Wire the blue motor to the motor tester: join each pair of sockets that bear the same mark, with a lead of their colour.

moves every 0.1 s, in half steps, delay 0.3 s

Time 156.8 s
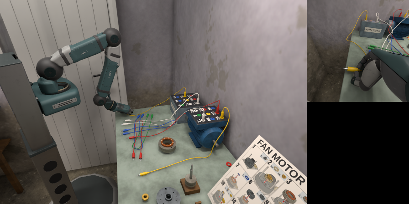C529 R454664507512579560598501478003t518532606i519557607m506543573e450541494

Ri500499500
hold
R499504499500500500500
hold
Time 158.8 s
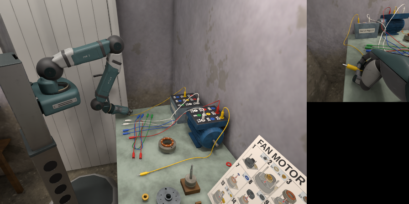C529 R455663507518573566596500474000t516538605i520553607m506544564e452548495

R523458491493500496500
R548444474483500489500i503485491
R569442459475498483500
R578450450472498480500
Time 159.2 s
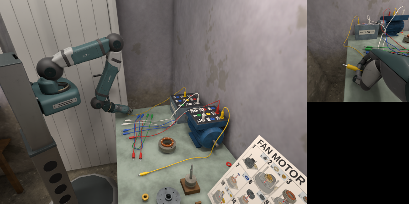C529 R458657505519575563596497474000t516538605i519553607m506545562e451541493

R582456449470498482500
R582458449469496483500t504516491i503485489
R579460449466494483500
R576462452467494485500
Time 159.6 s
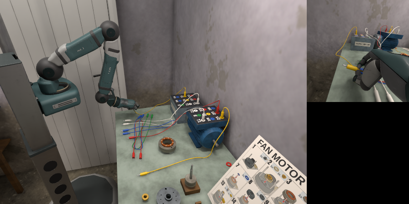C529 R475647495529584546595479478000t516538605i519552608m506545562e449526480

R576462455467494487500
R573462455467492487500
R571464455466492486500
R572464456466492489500
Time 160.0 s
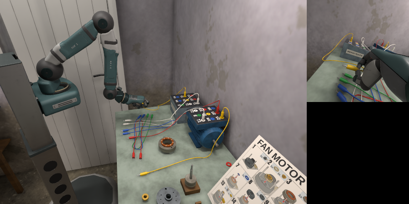C529 R490640485536589529593466488000t516538605i519552608m506545562e445516470

R572464459466492489500
R571466457466490489500
R568466457465492490500
R566466459466492492500
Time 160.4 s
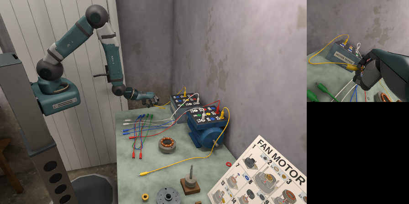C529 R505632476542590509590457504000t516538605i519552608m506545562e442511464

R568468460466492492500
R566468462466490492500
R565468460465490493500
R565468460465492493500
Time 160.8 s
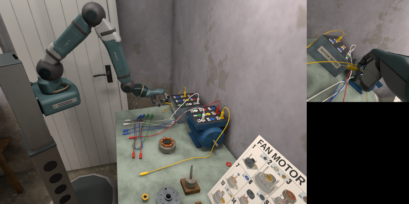C529 R522625465549586487586455524000t516538605i519552608m506545562e440509460

R565468460466492492500
R565470460466492492500
R564470462465492493500
R562472463465492496500
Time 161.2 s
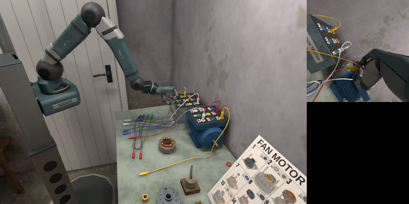C529 R536617456555578469582459541000t516539605i519552608m506545562e441510457

R564474462465492496500
R564478462465492493500
R564486464465492493500
R562492463465492496500
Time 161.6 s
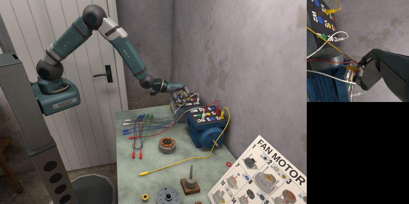C529 R550611447560566454577469555000t516539605i519552608m506545562e443512455

R562494463465494496500
R562496463465494496500
R555498467467494496500
R542500474476496496500
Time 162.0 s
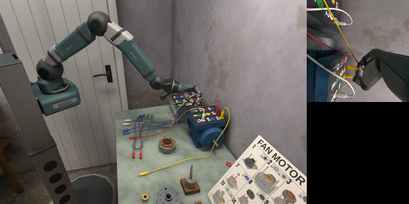C529 R562609440564552443573481565000t516539605i519552608m506545562e449519453

R525500483486498497500
R511500491
hold
R500498497500500500500
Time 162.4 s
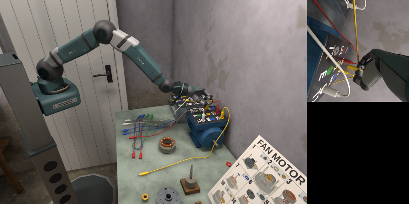C529 R572609434567540437571492570000t516539605i520552608m506545562e453527451

hold
R499502499503502500500
R496508499510504499500
R496514499513504499500
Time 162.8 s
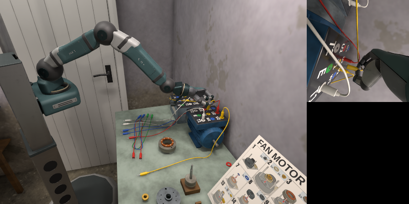C529 R572608434567539437571492570000t516539605i520552608m506545562e453527451

R496520499510504501500
R497520500506502500500
R500516500
R500510500
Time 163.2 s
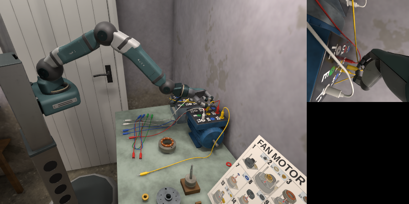C529 R571611434566543438572487568000t516539605i519552608m506545562e453528451

hold
hold
R497504500
R499500501
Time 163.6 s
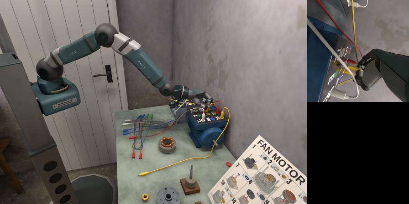C529 R571612434566543439572486567000t514539604i519553608m506545562e454529450

R506496500499500493500
R511492500497500483500
R514490500497500480500
R511492500499500484500
hold
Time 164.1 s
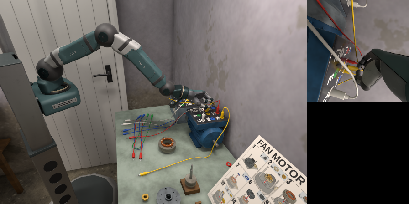C529 R573611434568539438571482568000t515539604i519552608m506545562e454530450

hold
hold
hold
R500504497499500493500
